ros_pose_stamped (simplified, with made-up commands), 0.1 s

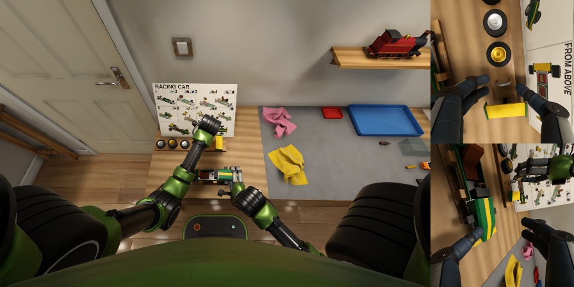R 331 -79 920, 81 12 -58, 59 -11 80, 64, tips 0 -41 145, 12 40 146, -12 40 146. L 544 43 886, -1 17 -98, 97 -23 -5, 44, tips 0 31 145, 12 -30 147, -12 -30 147. Base. Head 0 62. Camera 96 -1 1684, 47 0 -88, 0 -100 0
right_pose: {position: {x: 0.3309, y: -0.0789, z: 0.9202}, orientation: {x: 0.642, y: 0.614, z: 0.377, w: 0.265}}
right_gripper: {position: 0.0639}
right_thumb: {thumb_x: 0.0000, thumb_y: -0.0410, thumb_z: 0.1454}
right_index: {index_x: 0.0115, index_y: 0.0399, index_z: 0.1464}
right_middle: {middle_x: -0.0115, middle_y: 0.0401, middle_z: 0.1461}
left_pose: {position: {x: 0.5439, y: 0.0434, z: 0.8860}, orientation: {x: -0.782, y: -0.617, z: -0.048, w: 0.072}}
left_gripper: {position: 0.0438}
left_thumb: {thumb_x: 0.0000, thumb_y: 0.0312, thumb_z: 0.1454}
left_index: {index_x: 0.0115, index_y: -0.0297, index_z: 0.1466}
left_middle: {middle_x: -0.0115, middle_y: -0.0296, middle_z: 0.1468}
base: {forward: 0.0000, left: 0.0000, turn_left: 0.000}
head: {pan: 0.000, tilt: 1.084}

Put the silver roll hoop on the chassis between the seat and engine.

right_pose: {position: {x: 0.3328, y: -0.0822, z: 0.9209}, orientation: {x: 0.767, y: 0.482, z: 0.337, w: 0.257}}
right_gripper: {position: 0.0641}
right_thumb: {thumb_x: 0.0000, thumb_y: -0.0416, thumb_z: 0.1455}
right_middle: {middle_x: -0.0115, middle_y: 0.0399, middle_z: 0.1461}
left_pose: {position: {x: 0.5440, y: 0.0435, z: 0.8858}, orientation: {x: -0.782, y: -0.617, z: -0.048, w: 0.072}}
left_gripper: {position: 0.0442}
left_thumb: {thumb_x: 0.0000, thumb_y: 0.0317, thumb_z: 0.1457}
left_index: {index_x: 0.0115, index_y: -0.0298, index_z: 0.1466}
left_middle: {middle_x: -0.0115, middle_y: -0.0297, middle_z: 0.1467}
base: {forward: 0.0000, left: 0.0001, turn_left: 0.000}
